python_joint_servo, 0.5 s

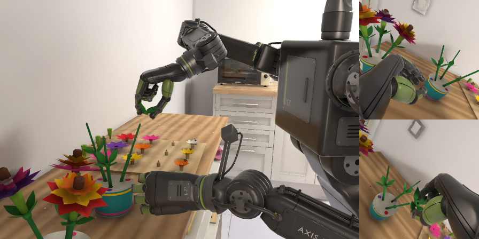R joints 108 29 -97 127 -133 87 -84, 464 -37 242, 33 1 -94, 94 10 33, 9, tips 15 29 124, 15 62 125, 6 44 70, -10 41 63, -21 39 57. L joints -4 45 -12 127 43 -28 69, 448 142 129, 30 -87 -40, -95 -25 -16, 11, tips 15 -34 124, 21 -60 125, 4 -60 125, -12 -60 122, -28 -62 109. Torso joints 465. Base. Camera 442 786 419, -7 -97 -23, -100 7 1
right.servo_j([1.884, 0.508, -1.695, 2.224, -2.316, 1.520, -1.468])
right.gripper.move(0.009)
right.move_thumb(0.015, 0.029, 0.124)
right.move_index(0.015, 0.062, 0.125)
right.move_middle(0.006, 0.044, 0.070)
right.move_ring(-0.010, 0.041, 0.063)
right.move_little(-0.021, 0.039, 0.057)
left.servo_j([-0.063, 0.781, -0.210, 2.221, 0.752, -0.488, 1.203])
left.gripper.move(0.011)
left.move_thumb(0.015, -0.034, 0.124)
left.move_index(0.021, -0.060, 0.125)
left.move_middle(0.004, -0.060, 0.125)
left.move_ring(-0.012, -0.060, 0.122)
left.move_little(-0.028, -0.062, 0.109)
torso.move(0.465)
base.move(0.000, 0.000, 0.000)

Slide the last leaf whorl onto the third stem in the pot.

right.servo_j([1.852, 0.513, -1.724, 2.225, -2.393, 1.471, -1.477])
right.gripper.move(0.007)
right.move_thumb(0.015, 0.030, 0.124)
right.move_index(0.015, 0.061, 0.124)
right.move_middle(0.006, 0.043, 0.072)
right.move_ring(-0.010, 0.041, 0.064)
right.move_little(-0.021, 0.039, 0.058)
left.move_index(0.021, -0.059, 0.126)
left.move_ring(-0.013, -0.060, 0.122)
